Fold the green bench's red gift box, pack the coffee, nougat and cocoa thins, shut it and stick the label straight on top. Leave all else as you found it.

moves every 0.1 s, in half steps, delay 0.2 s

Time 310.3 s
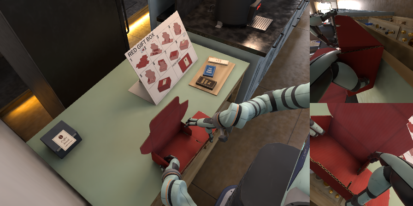C551 R532699366490599486421501561081t508494602i518610590m504609592e611687397 L493707340443570543440499420006t511470603i518451604m504451605e544699251

L503504500t504477490i499514494m500509496
L503508500t503479491i499512495m500508496
L503510500t503480492i499511495
L503514500t503481492m500507496
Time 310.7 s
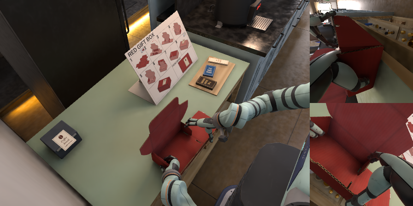C551 R532699366490599486421501561081t508494602i518610590m504609592e611687397 L493708340443570543440500420006t511470603i518452604m504451605e544699251

L502518499t504482493i499510496m500507497
L500522500t505481493m500506497
L500522500t506482493i500509496e515506503
hold
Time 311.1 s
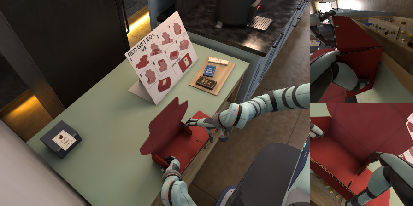C551 R533699366490599486421501561081t508494602i518610590m504610592e611687397 L493708340443570543440500420007t509471603i517452604m503451605e545699250

Li500508497
hold
hold
L497508500t507476490i499512495m501507497
L497496500t508474489i499513494m501508497
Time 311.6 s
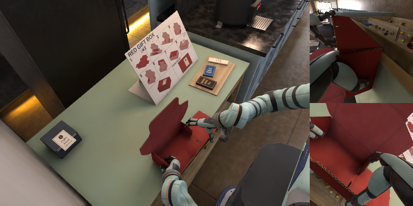C551 R533699366490599486421501561081t508494602i518610590m504610591e611687398 L493709340444571542440500420007t508472603i517452604m503452604e545700251

L498486501t508474488i500515493m501509496
L500476500
L503478500
hold
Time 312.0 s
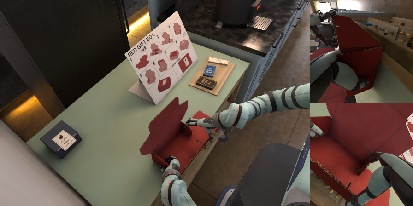C551 R532699366490599486421500561081t508494602i518610590m504609592e611687397 L493708340443571542440499420006t510470603i517452604m504451605e544700251

L503498497
L502502499
L503504500t504475488m499510495
L503504500
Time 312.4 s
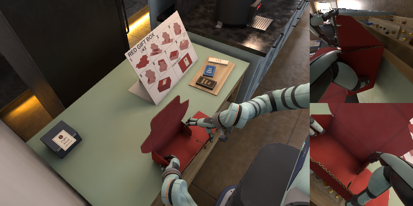C551 R532699366490599486421500561081t508494602i518610590m504609592e611687397 L493706340442570543440499420005t511470603i522453604m505451605e544699251

L503502500
L503500500
hold
hold
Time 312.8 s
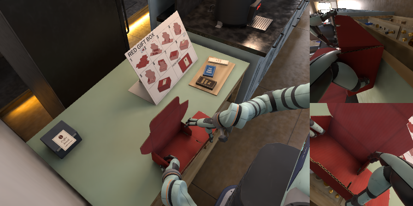C551 R532699366490599486421501561081t508494602i518610590m504609592e611687397 L493707340443570543440500420005t511470603i522453604m503452605e544700251

L503504500t503476489
L503510500t503478491i495512495m501509496
L503510500t503479492m501508496e511502504
L501514502t503480492i496510495
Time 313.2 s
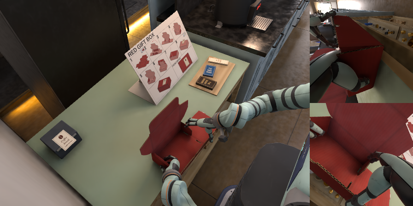C551 R532699366490599486421501561081t508494602i518610590m504609592e611687397 L493708340443570543440500420005t511470603i521453604m503452605e544700251

L500518500t504480492i499509496m501507497
L498522501t506480492m500506497
L498522501
Lt506481493i500508497m500505498
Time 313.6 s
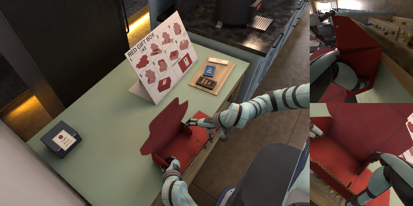C551 R533699366490599486421501561081t508494602i518610590m504610592e611687397 L493708340443570543440500420005t508471603i517453604m504453604e545700251

hold
hold
R500496500 L498514501
R500490500 L500508500
R499486498e492498499 L502504499
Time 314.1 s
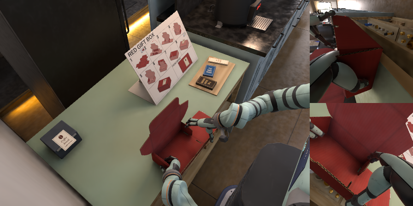C551 R533699366490599486421501561081t508494602i518610590m504610592e611687398 L494709340443571542440500420005t508471603i518453604m504453604e545700251

R503480497e492498499 L503500497
R516462500e494502492 L503498497
R526450500e494506487 L503500497
R520466499
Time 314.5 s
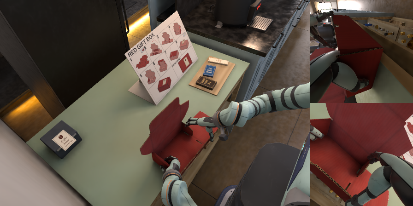C551 R533697366491599485421502561081t508494602i518610590m503607593e609687397 L494708340443571542440500420005t508471603i518453604m504452605e545700251

hold
R503496500
hold
hold
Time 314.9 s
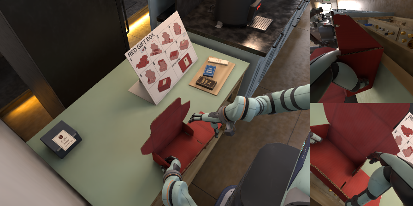C551 R536690366491598485421502561081t508494602i518610590m503607593e609688395 L494708339443570543440500420005t509471603i518453604m504452605e545700250

hold
Ri500498503m500499501
Rt501499501i500491508m500495504
Rt503497501i500487510m500489508
Rt504496501i500479512m500486509 Lt505483494
Rt502497501i500487508m500490507
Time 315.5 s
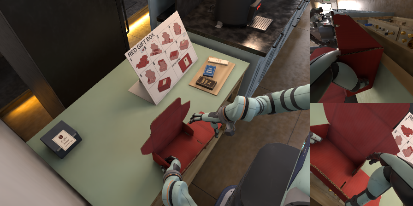C551 R536690366491598485421502561081t508493602i518608592m503606595e609688395 L494708339443570543440500420005t509471603i518453604m504452605e546700250

Rt504498501i500492505m500492505
Rt502499500
hold
R505498503498500501500t500503501i500498501m500496500 L503500500
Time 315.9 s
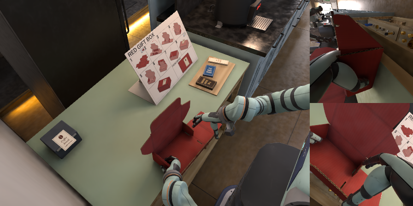C551 R536690366491598485421502561081t513490603i518590604m503592605e609688395 L494708339443570543440500420005t509471603i518453604m504452605e546700250

R523500522483496511500t499508501i500494501m500491500 L508500506501496502500
R544500541469490523500t499512501i500488500m500488500 L514498514501494502500e505502506
R556498552463488528500t500512500i500489500m500488500 L517496520500494500500e501500504
R557500554463486528500t500511500i500490499m500488500 L518498522501494502500e501500507
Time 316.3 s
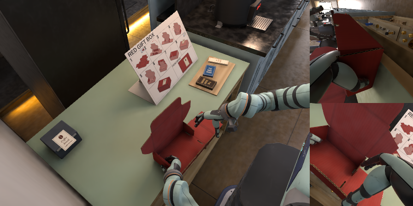C551 R539690369486596477419503559077t513495605i518584606m503584605e614687399 L495708340442570542441500419005t509471603i518453604m504452605e546700251

R555500553465486529500t500511500i500489500m500488500 L517498520501494502500e504500507
R552500550465488529500t500505500i500496500m500498500 L516498516e502502509
R552500550463488531500t501514499i500491500m500496500 L516498516500496500500e503502510
R551500549466488528500t500503500i500497500m500496500 L515498518500494500500t503483494m500507497e503502510
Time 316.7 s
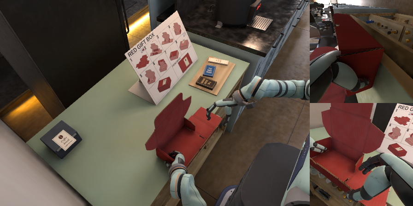C551 R549690378473584453414501551052t513507605i518571605m503571605e648681406 L498708344441570540444500417005t509471603i518453604m504452605e547700252

R531500534478496518500t500507499i500494499 L515498518501494502500e502500509
Rt501516497i500488498m500491499 L514498517501494502500e502500509
R500498500498500501500t500498500i500501500m500499500 L508498509e501500507
hold
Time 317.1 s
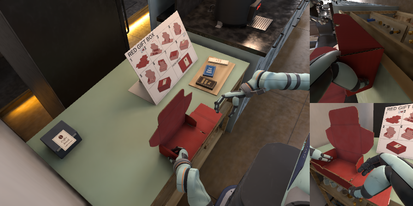C551 R559690387463565434411495545038t513515604i518564605m503566605e669671405 L501708349439570538447500415005t509470603i518453604m504452605e547700254

hold
hold
hold
hold
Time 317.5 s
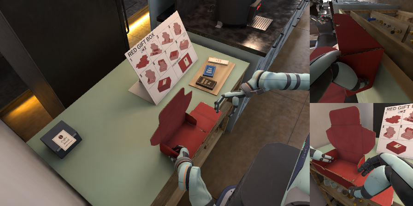C551 R559690388463564433411495545039t513514604i518565605m503565605e669671404 L502708350439570537448500414005t509470603i518453604m504452605e547700255

R500498497
R499498496 L499500496
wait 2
Lt503488496i499507497m500506497
Lt501496499i500502499m500502499
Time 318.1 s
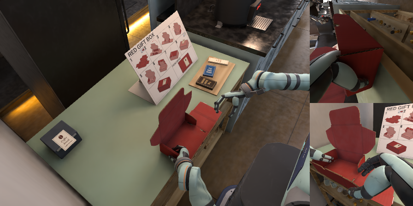C551 R558690387463564433411495545040t513513604i518565605m503565605e669672404 L502708350439570537448500414005t508470603i518453604m504452605e547700255

Lt500501500i500499500m500499500
Lt500501500i500499500m500499500
Lt500501500i500499500m500498500
Lt500501500i500499500m500498500
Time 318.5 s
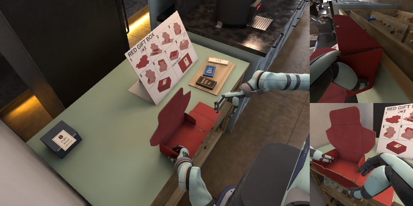C551 R558690387463564433411495545040t513513604i518565605m503565605e669672404 L502708350439570537449500414009t508472604i518451605m503450605e547700255

Lt501505500i500495500m500493500
Lt503510500i500489500m500489499
Lt505511500i500488500m500491500
Lt504506501i500489500m500495500
